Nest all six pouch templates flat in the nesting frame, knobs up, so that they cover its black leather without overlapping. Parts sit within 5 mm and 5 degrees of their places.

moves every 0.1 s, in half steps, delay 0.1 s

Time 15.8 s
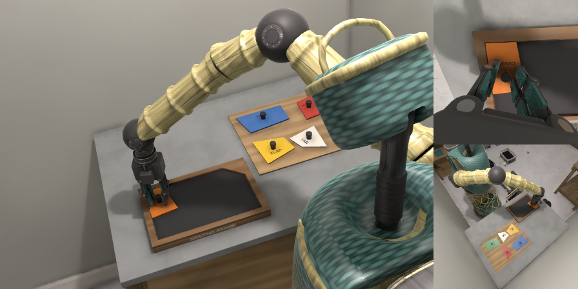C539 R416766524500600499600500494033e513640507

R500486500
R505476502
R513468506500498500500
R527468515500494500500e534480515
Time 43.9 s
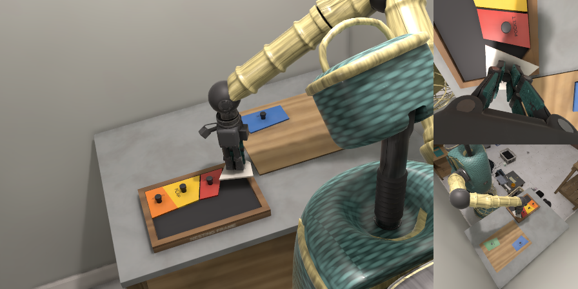C539 R473754538500600500519500598015e577633534

R485522489500480500500
R491522495500488500500
R497518497
R499516498
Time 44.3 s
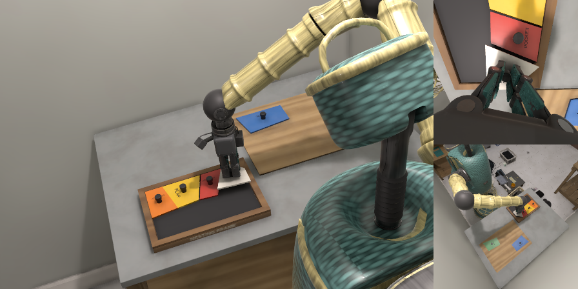C539 R471759535500600500504500600015e573637535

R500512500
R500510500
R500506500
R500504500
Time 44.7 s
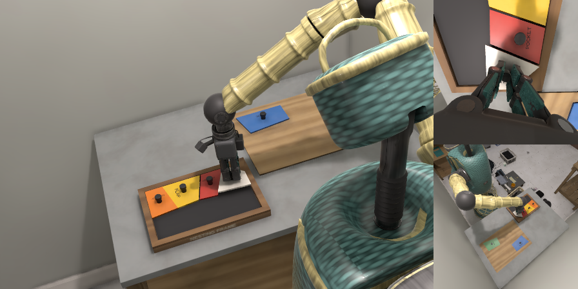C539 R470762535500600500504500600015e572639536

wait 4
R499500498
hold
hold
hold
R499502498501500502500
R499504498
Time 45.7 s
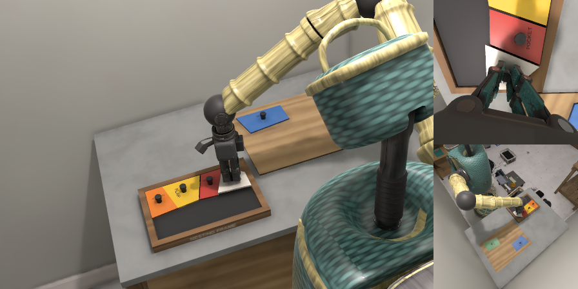C539 R470762535500600500504500600015e571639536

R499506498
R499508498
R499512498
R498512501
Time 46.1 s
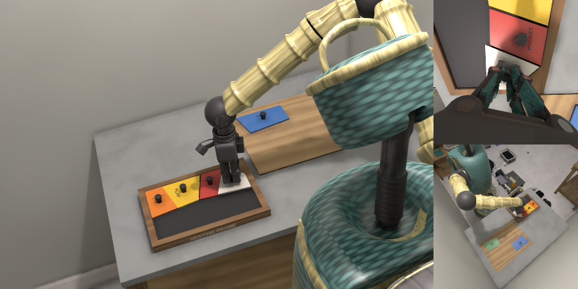C539 R470764535500600500504500600015e571639536

R499508503
R499504503
R498504507e502510506
R497502510
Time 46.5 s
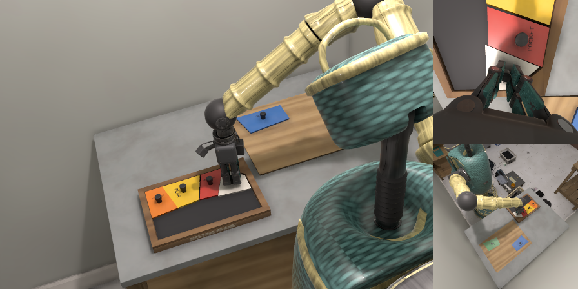C539 R470766535499600500504500600015e570640536

R498502507
hold
hold
hold
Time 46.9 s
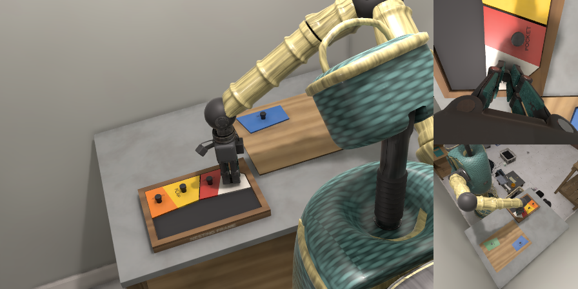C539 R470766537500600500504500600015e570641537

hold
R499504498500500500518
hold
hold
R500500500
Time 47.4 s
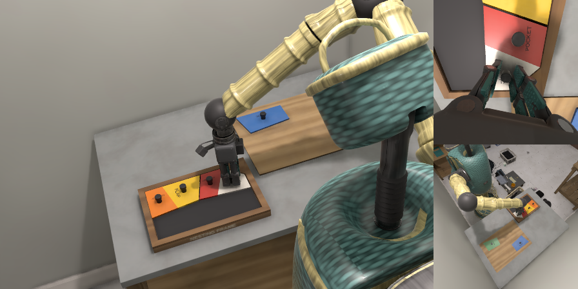C539 R470767537500600500504500600033e570642537

hold
hold
R500494500500500500507
R500484500
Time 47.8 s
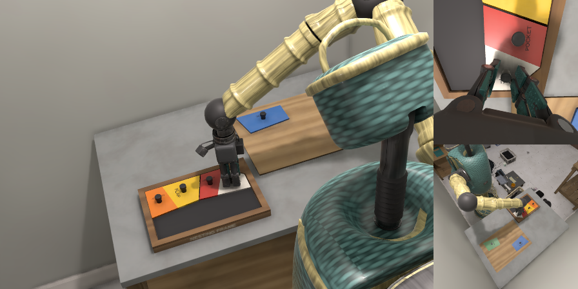C539 R470766537500600500504500600041e570641537

R501476504500498500500
R505470513500492500500
R511470532500484500500
R521476554500472500500e543516516
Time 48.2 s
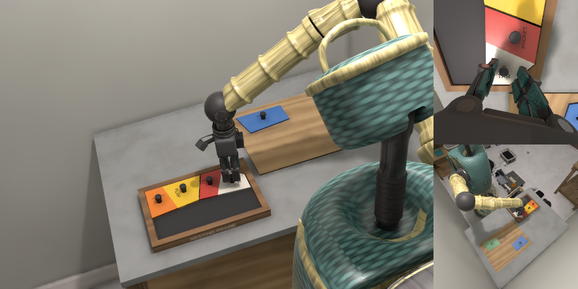C539 R471760540499600500498500600040e574640537

R530484576500460500500e553534525
R537494601500448500500e557546529
R543500614499440498500e556550528
R544502618499438498500e551552525
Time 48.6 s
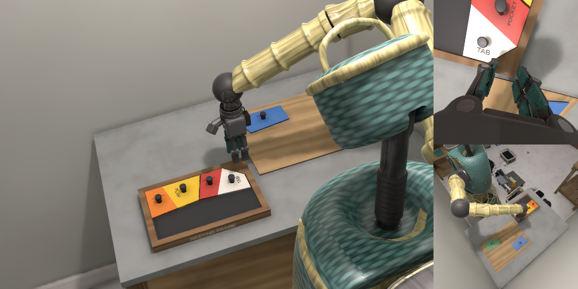C539 R477758557499600500468500595040e583646541

R543500616502438499500e545550521
R543500616502438499500e538548520
R543500616502438499500e530544516
R542500619500440500500e523544515
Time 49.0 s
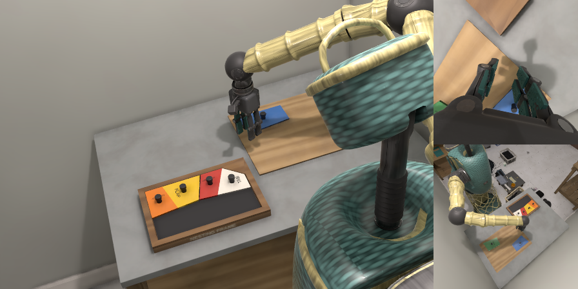C539 R487758582500600500429500570040e593657546

R541502611500442500500e516544513
R536502598502448499500e508536510
R529502579503458501500e503528507
R521506560502466499500e498526507
